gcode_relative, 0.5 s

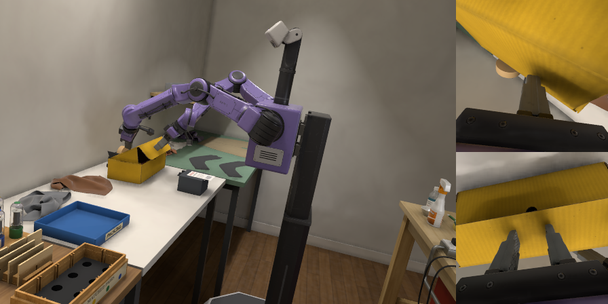R 582 -93 152, 61 4 -79, -7 100 0, 43. L 691 4 148, 29 -56 -78, -5 81 -59, 0. Base. Camera -61 1491 554, 19 -96 -22, -96 -22 17

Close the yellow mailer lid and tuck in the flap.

T1 G91 G1 X7.0 Y0.9 Z1.8 A0.0 B0.0 C0.0 S43.1
T2 G91 G1 X3.4 Y0.5 Z0.6 A0.0 B0.0 C0.0 S2.9
